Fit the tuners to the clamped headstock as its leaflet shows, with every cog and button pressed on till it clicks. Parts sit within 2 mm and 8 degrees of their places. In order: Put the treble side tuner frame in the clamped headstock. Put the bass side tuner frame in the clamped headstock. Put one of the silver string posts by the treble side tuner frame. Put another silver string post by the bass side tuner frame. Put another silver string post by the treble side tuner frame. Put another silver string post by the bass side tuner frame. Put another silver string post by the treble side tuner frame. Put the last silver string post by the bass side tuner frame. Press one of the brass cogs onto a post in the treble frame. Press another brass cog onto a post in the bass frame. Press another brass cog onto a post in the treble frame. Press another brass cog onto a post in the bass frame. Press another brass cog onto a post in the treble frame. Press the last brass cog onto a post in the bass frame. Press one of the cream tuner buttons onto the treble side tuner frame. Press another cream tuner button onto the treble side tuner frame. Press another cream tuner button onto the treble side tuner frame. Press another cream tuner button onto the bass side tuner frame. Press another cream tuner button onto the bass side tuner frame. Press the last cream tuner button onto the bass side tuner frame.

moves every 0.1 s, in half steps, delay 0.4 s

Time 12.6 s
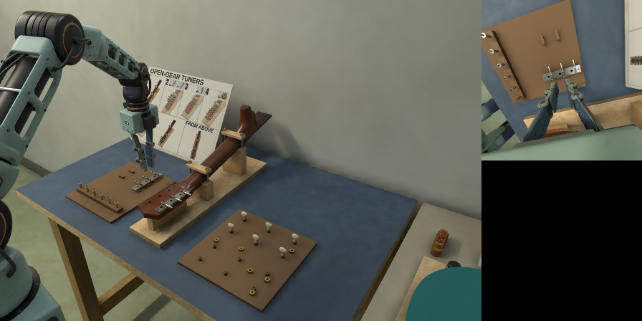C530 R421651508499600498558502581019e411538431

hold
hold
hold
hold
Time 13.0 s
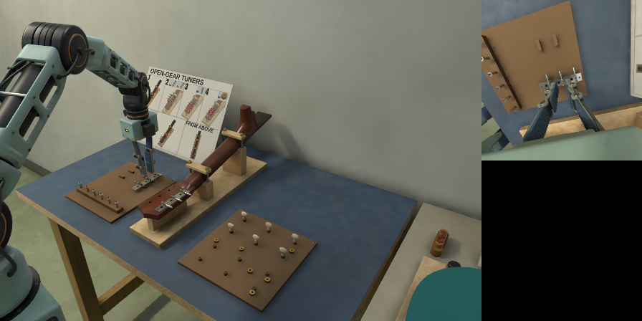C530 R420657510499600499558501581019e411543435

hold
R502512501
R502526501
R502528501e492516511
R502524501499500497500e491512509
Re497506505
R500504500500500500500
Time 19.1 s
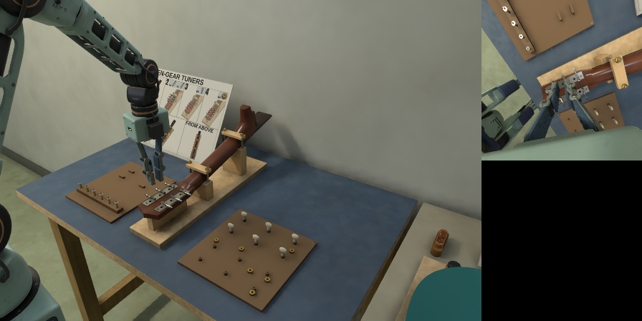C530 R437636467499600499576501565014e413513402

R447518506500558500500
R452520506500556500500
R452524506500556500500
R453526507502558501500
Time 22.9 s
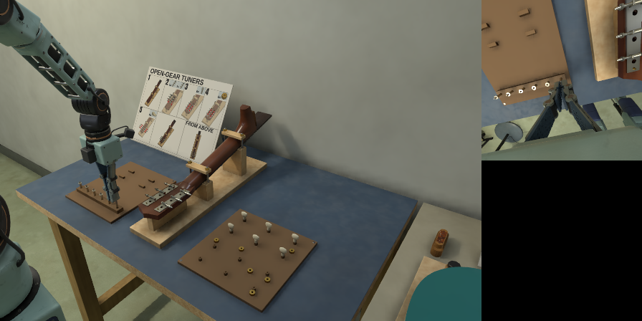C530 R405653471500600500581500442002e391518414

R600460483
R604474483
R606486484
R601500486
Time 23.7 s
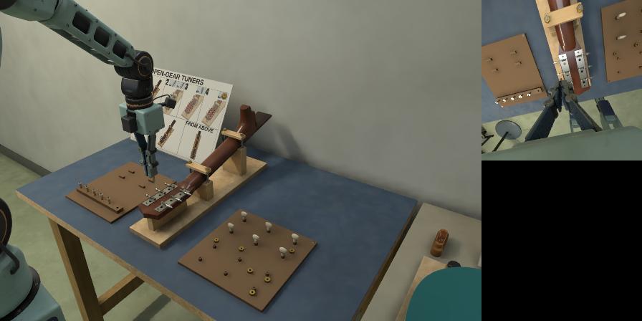C530 R439631466499600500581500442002e404511403

hold
hold
hold
hold
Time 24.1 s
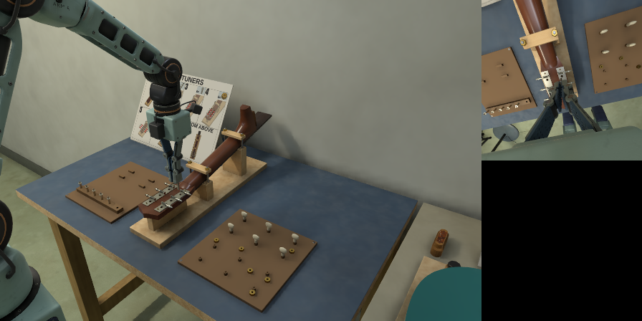C530 R453635464499600500581500442002e410514406

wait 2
R502508501
R503516499
R500516500
R500514500
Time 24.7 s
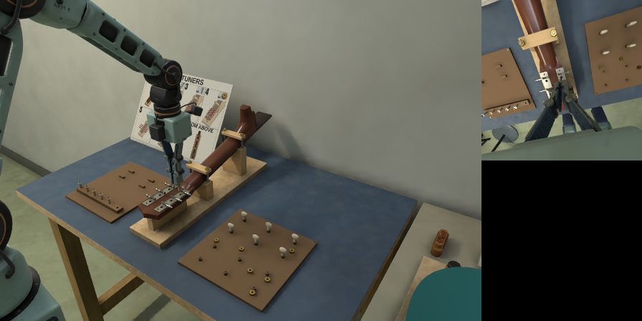C530 R453636464500600500581500442002e410515406

hold
hold
hold
R500516500
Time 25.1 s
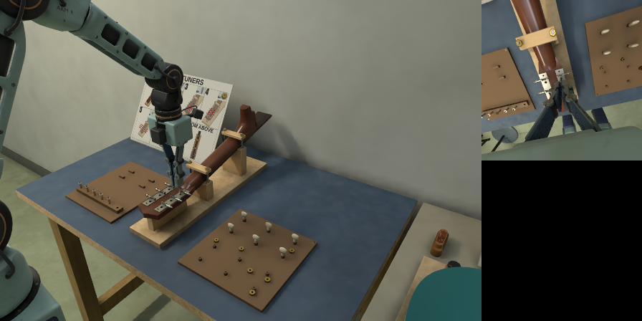C530 R453638464500600500581500442002e411515407

R500530500
R500532500
R501524498
R501514498
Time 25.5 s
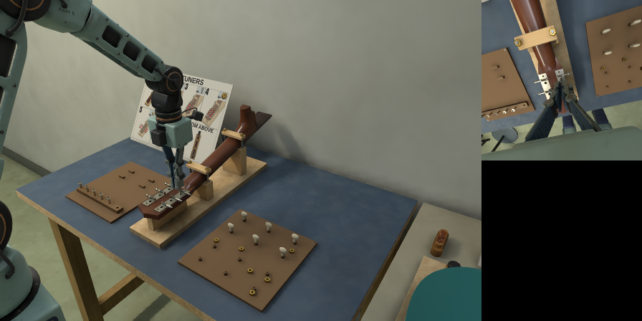C530 R453639464500600500581500442002e411516408

hold
hold
R500500500500500500514
R500500500500500500508
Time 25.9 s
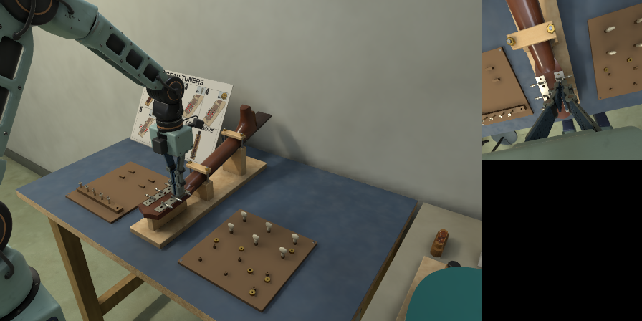C530 R453645464500600500581500442002e413518411

hold
hold
R499498502e492500502
R499484502
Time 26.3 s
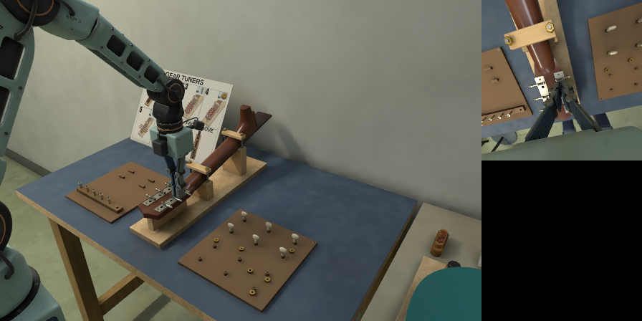C530 R453646464500600500581500442007e413518411

R495470502
R478466502
R457474509
R431484518
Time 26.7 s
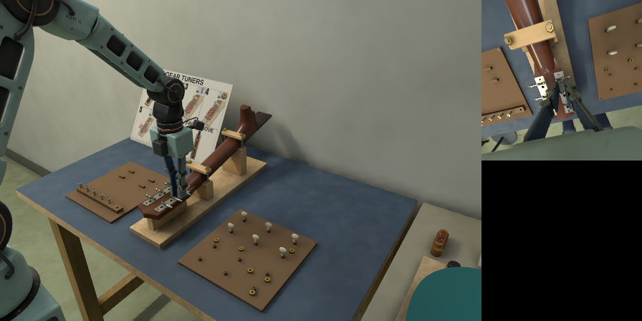C530 R453646464500600500581500442014e412518411

R414492520
R405500521
R402508522
R406514522
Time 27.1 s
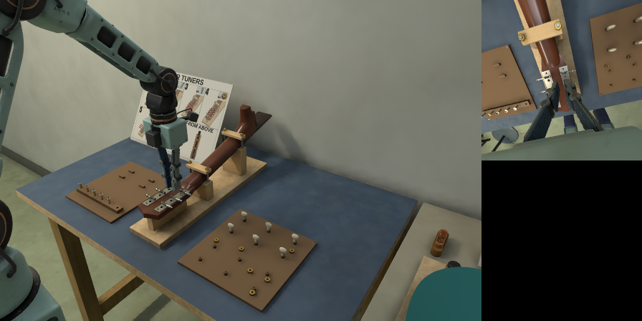C530 R449639465500600500581500442014e408515408

R407520521
R407526521
R409532522
R419536520
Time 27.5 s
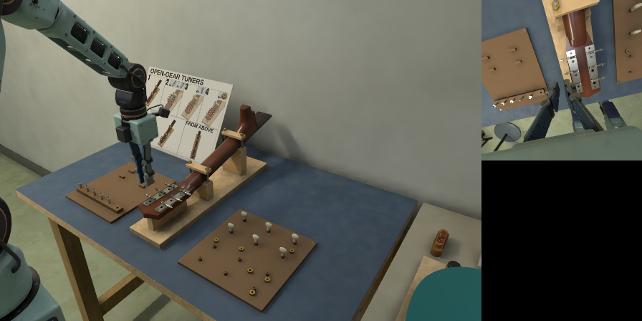C530 R429639469500600500581499442014e400514407

R430540517
R453538511
R477532506
R495516502
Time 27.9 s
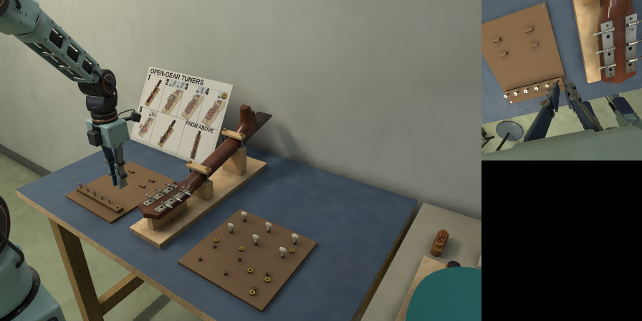C530 R408645474501600499581499442014e392516411

R500504500
hold
hold
hold
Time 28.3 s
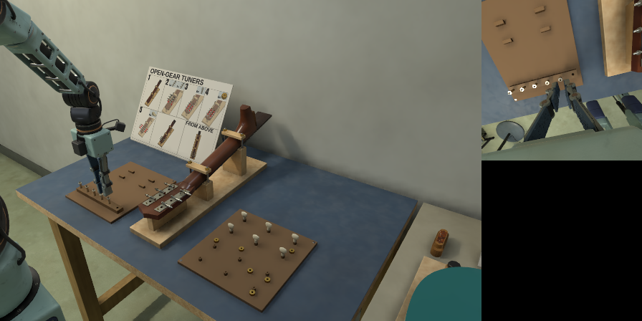C530 R398653477501600499581499442014e387520416

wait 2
R500510500
R499520502
R499522502
R500518500
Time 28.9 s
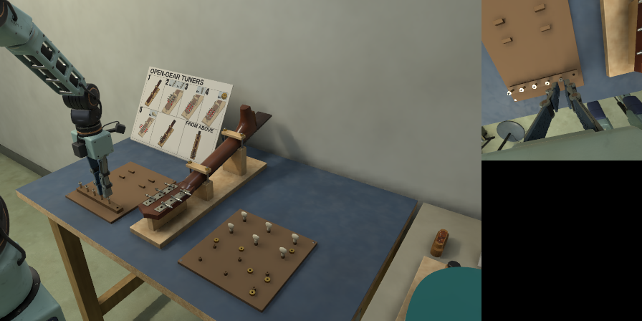C530 R398653477500600500581500442014e388520416

R500510500e494504506
Re495500502
hold
hold
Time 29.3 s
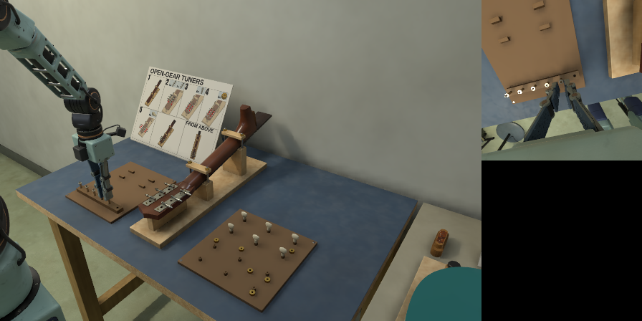C530 R398657477500600500581499442014e388522418

R502500501502500501486
hold
hold
hold
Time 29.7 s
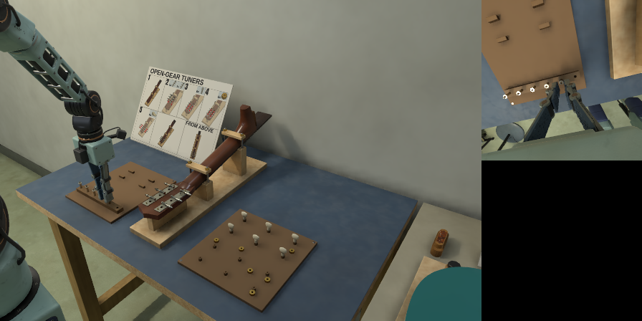C530 R397658477500600500581500442014e387522419

hold
hold
hold
hold
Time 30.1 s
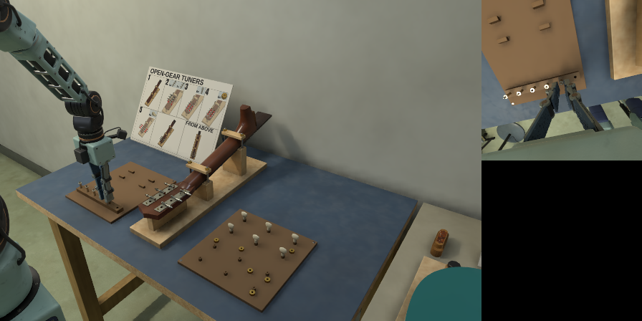C530 R398658477500600501581500442014e387522419

hold
hold
hold
hold
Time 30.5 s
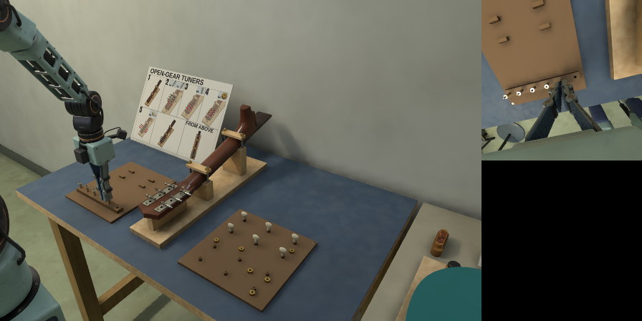C530 R398658477500600500581500442003e387522419

R500478500
R501456498
R511442497
R528440495
R554438493
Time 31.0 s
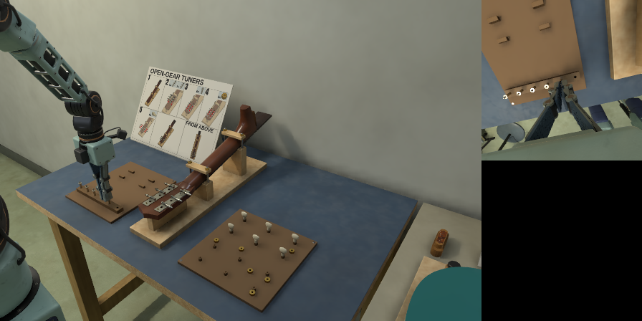C530 R398658477500600500581500442002e387522419

R574442490
R588450488
R595458488
R598466487498500499500
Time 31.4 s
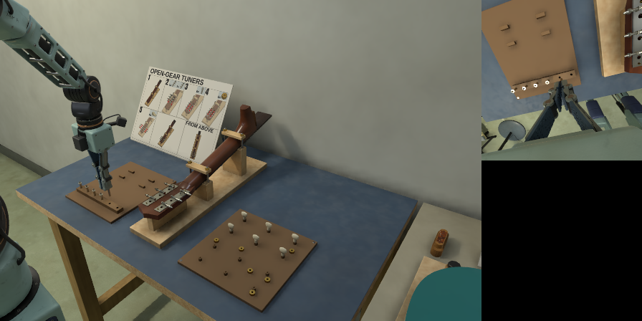C530 R399648477500600501581501442002e389517412

R599476485
R598488487
R588500488
R563512493
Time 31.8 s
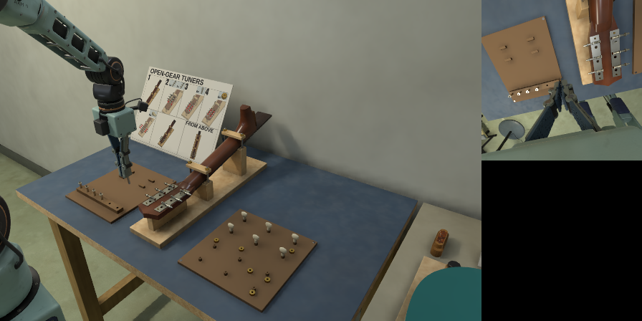C530 R419635474499600501581501442002e396513406

R537522495e508512515
R514524499e500510513
R503520499
R500520500
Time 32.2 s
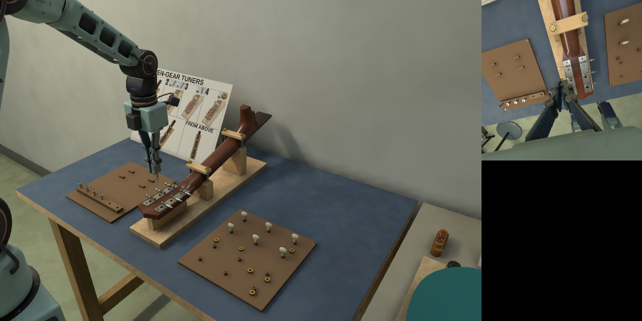C530 R438632471499600500581501442002e404513406

R500518500
R500512500
hold
hold
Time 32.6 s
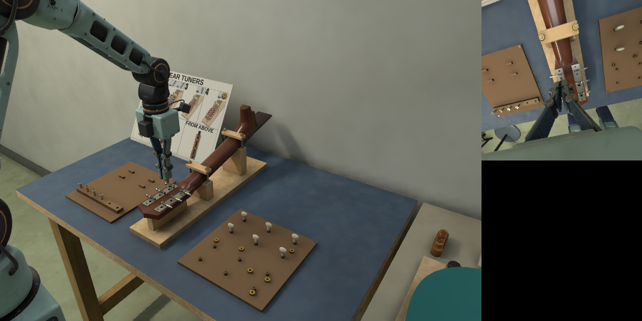C530 R445637470500600500581500442002e406516409

hold
R500514500
R500528500
R500532500
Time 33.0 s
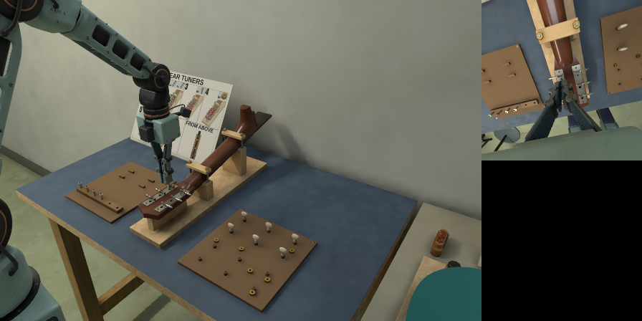C530 R445639470500600500581500442002e407517410

R500526500
hold
R500504500
hold
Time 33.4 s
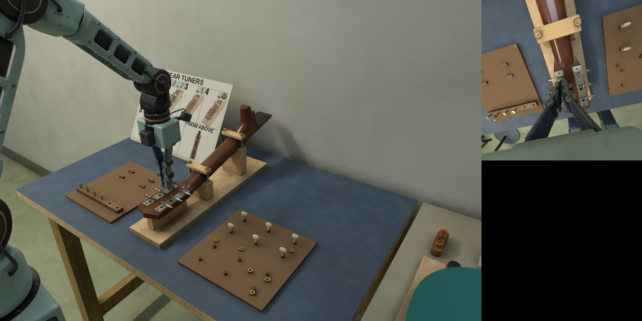C530 R445643470500600500581500442002e407518412

hold
R500502500500500500514
R500502500500500500508
hold
hold
